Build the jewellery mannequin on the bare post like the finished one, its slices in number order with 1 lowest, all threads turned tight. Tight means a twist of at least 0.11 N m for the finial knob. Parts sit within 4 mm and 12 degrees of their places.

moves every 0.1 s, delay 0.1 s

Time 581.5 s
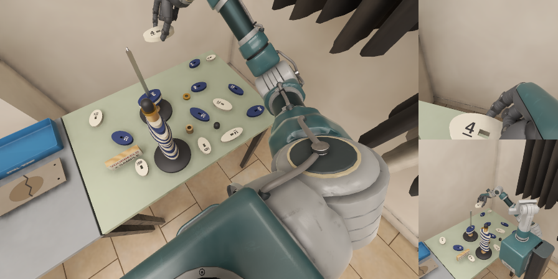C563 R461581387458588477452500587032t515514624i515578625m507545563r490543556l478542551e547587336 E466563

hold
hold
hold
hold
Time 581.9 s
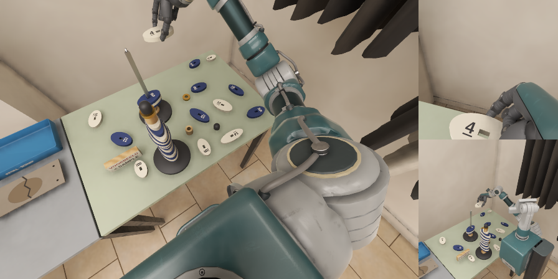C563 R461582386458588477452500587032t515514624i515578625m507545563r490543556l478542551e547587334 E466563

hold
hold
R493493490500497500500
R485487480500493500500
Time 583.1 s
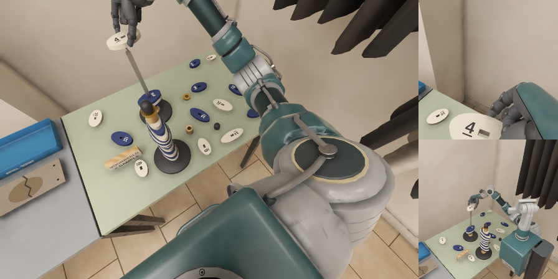C563 R440575368465588467431500572032t515514624i515578625m507545563r490543556l478542551e532584337 E466563

R498509497500499500500
hold
hold
hold
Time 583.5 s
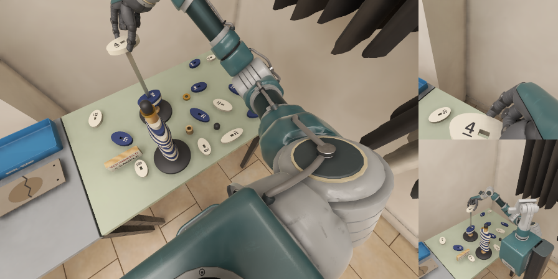C563 R439578367466588466430500571032t515514624i515578625m507545563r490543556l478542551e531586336 E466563

hold
R500502499
R500504499
R500505499
R499505498
R499505498
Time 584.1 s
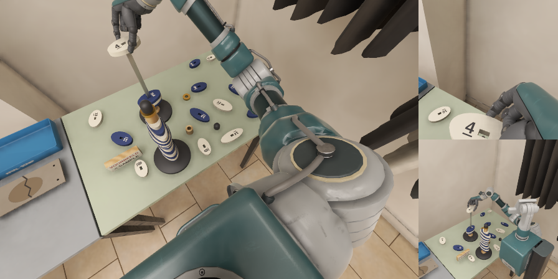C563 R439579368466588466430500571032t515514624i515578625m507545563r490543556l478542551e532587336 E466563

R499505498
R500504499
R500505499
R500505499
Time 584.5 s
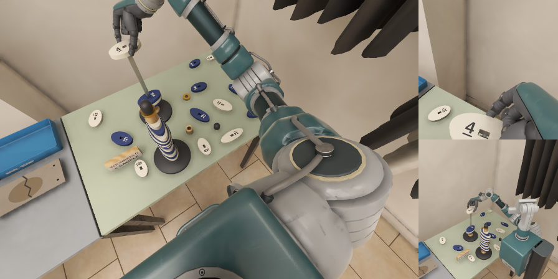C563 R439581368466588466430500571032t515514624i515578625m507545563r490543556l478542551e532588335 E466563

R500505498
R500505498
R500504498
R500502499
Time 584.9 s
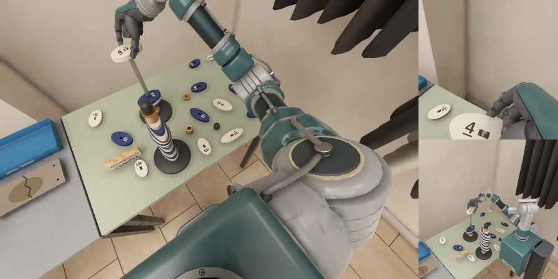C563 R439584368466588466430500571032t515514624i515578625m507545563r490543556l478542551e533589334 E466563

hold
R500500498
hold
R500501498
R500510499
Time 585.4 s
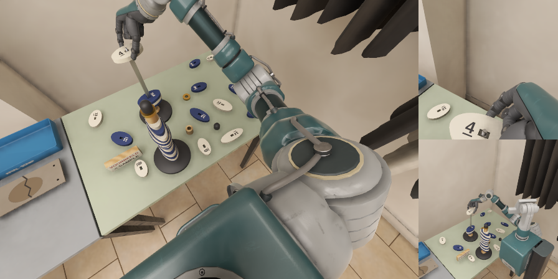C563 R439585368466588466430500571032t515514624i515578625m507545563r490543556l478542551e533590334 E466563

R500522499
R500538499
R499548499
R499555498
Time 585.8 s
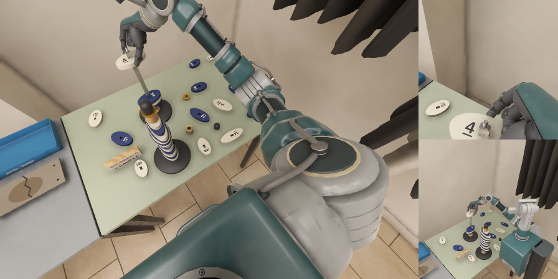C563 R439593368466588466430500571032t515514624i515578625m507545563r490543556l478542551e535594332 E466563

R499556498
R500556498
R500553499
R500546499
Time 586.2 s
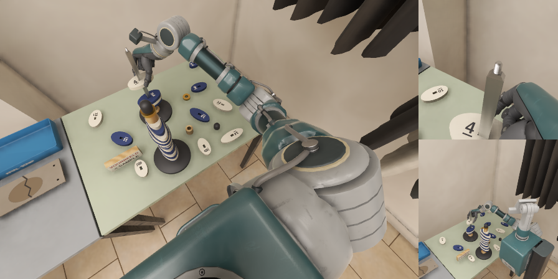C563 R439616368466588466430500571032t515514624i515578625m507545563r490543556l478542551e538603326 E466563

R500537499
R499526498
R500517498t501516498i501484498
R500509498t500506500i500495500
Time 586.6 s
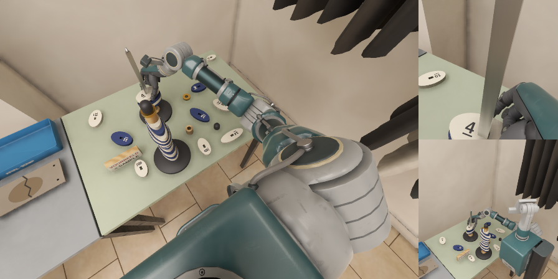C563 R439632368466587466430500571032t515514624i515578625m507545563r490543556l478542551e539608321 E466563

R500504499t500499500i500501500
Rt500499500
Rt500498500i501502500
Rt500498500i500502500
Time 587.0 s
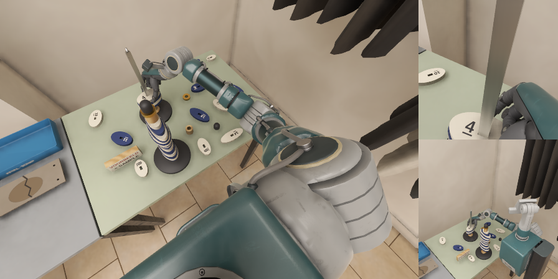C563 R439634368466588466430500571035t515512624i515580625m507545563r490543556l478542551e539609321 E466563

Rt500496500i500504500m500500502r500499501l500499501
Rt500497500m500499505r500500503
Rt500499500m500500506r500499504l501498505
Rm500500506r500498507l501499503
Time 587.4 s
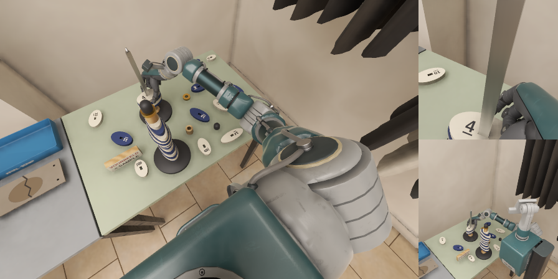C563 R439635368466588466430500571040t515509624i515584625m507544565r490542557l478541551e539609320 E466563

R500499500m500500506r500499504l501499506
Rr499501503l500499504
Rm500499503r500500502l500499504
Rr500500502l500500502
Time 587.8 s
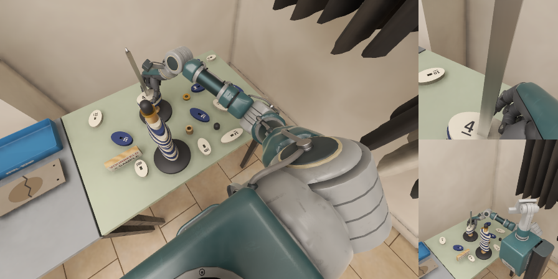C563 R439635368466588466430500571040t515509624i515584625m507544573r490541563l479540557e539609320 E466563

hold
R503494501501501499500t499498500i500502500r500499501
R508484505
R520480510502503498500t500498500r500499501
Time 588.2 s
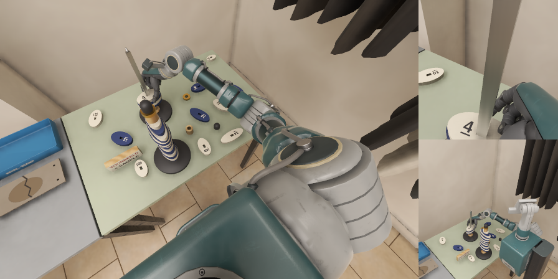C563 R440633369466588467430500572041t515509624i515585625m507543574r490541565l479539559e539609321 E466563

R535486512503504497500t500499500
R548496510503506496500
R555503505503506496500
R557507500503506497500
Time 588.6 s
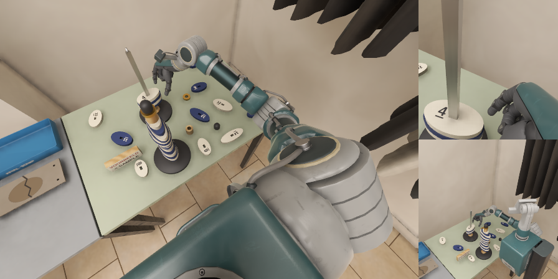C563 R455629374468590472435500576042t515507624i515586625m507543574r490540566l479539559e549606321 E466563

R557509496502506497500
R556510495502507497500
R556511494502507497500
R556511494502507497500
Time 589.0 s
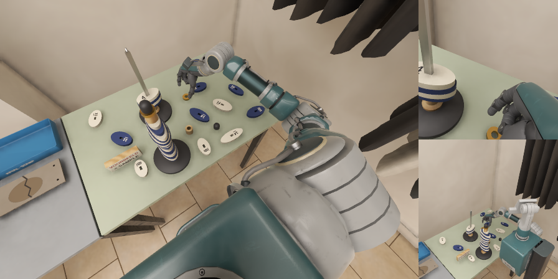C563 R481633373469593479444500583043t515507624i515586625m507543574r490540566l479539559e574603312 E466563

R557510494501507497500
R557510494501507497500
R556510494501507497500
R556510494501508497500
